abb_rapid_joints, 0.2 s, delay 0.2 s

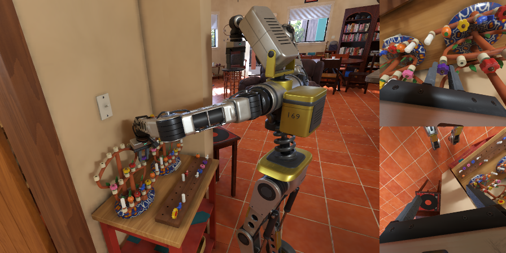R joints 151 27 -108 93 -36 101 -118, 327 -97 1329, 0 0 -100, 0 100 0, 110. L joints 78 73 -92 87 84 -62 10, 484 445 940, 26 -2 -97, 9 100 0, 26. Torso joints 477. Base. Camera -334 864 1456, 68 -62 -38, -69 -72 -6
T_ROB_R: MoveAbsJ [151.4,26.9,-108.2,93.1,-36.1,100.7,-117.7], vmax, fine, tool0;
T_ROB_R: g_MoveTo 110.0;
T_ROB_L: MoveAbsJ [78.0,72.8,-91.5,87.0,84.3,-62.2,10.4], vmax, fine, tool0;
T_ROB_L: g_MoveTo 25.8;
Set_torso [476.8];
Set_base [0.0,0.0,0.0];

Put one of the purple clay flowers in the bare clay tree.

T_ROB_L: MoveAbsJ [76.9,72.4,-91.7,86.4,84.1,-60.9,10.4], vmax, fine, tool0;
T_ROB_L: g_MoveTo 21.8;
